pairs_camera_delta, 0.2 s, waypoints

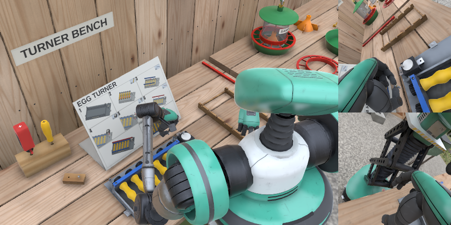R 311 88 1358, -1 71 70, -7 70 -71, 69, tips 15 5 124, 24 89 126, 7 88 125, -10 41 66, -21 39 60. L -3 78 1393, -5 68 73, -67 52 -53, 1, tips 18 -32 106, 19 -54 108, 7 -43 72, -10 -41 64, -22 -39 59. Base. Camera 1123, 1 -72 -70

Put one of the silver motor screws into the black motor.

R: position x=+0 y=+0 z=+0 grip=+1 thumb thumb_x=+0 thumb_y=+0 thumb_z=+0 index index_x=+0 index_y=+0 index_z=+0 middle middle_x=+0 middle_y=+0 middle_z=+0 ring ring_x=+0 ring_y=+0 ring_z=+0 little little_x=+0 little_y=+0 little_z=+0 | L: position x=+27 y=-14 z=+45 rotation rx=+0.5 ry=+3.4 rz=+1.9 grip=-1 thumb thumb_x=+0 thumb_y=+0 thumb_z=+0 index index_x=+0 index_y=+0 index_z=-1 middle middle_x=+0 middle_y=+0 middle_z=+0 ring ring_x=+0 ring_y=+0 ring_z=+0 little little_x=+0 little_y=+0 little_z=+0 | base forward=+0 left=+0 turn_left=+0.0
